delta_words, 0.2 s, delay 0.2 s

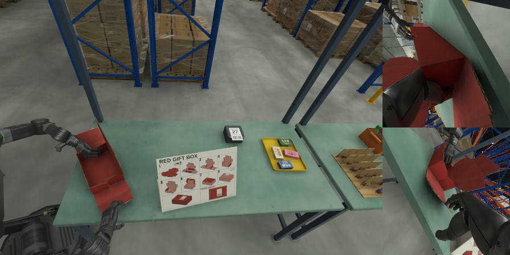R -252 955 325, 36 84 41, -42 -25 87, 72, tips 14 4 124, 21 90 126, 4 90 125, -13 91 122, -28 91 109. L -485 989 705, 57 66 50, -55 -15 82, 0, tips 15 -41 123, 21 -54 126, 3 -51 123, -12 -49 120, -27 -50 108. Base. Camera 1014, 7 71 70, 100 -9 0

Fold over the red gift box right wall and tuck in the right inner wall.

R right 2 down 13 away 5 tipaway 6 ccw 6 tipleft 12 close 31t501517500i500484500m500482500r500483500l500481501 L down 12 away 1 tipleft 1t506463478i498527487m501507497r500502499l500500500 B500500500
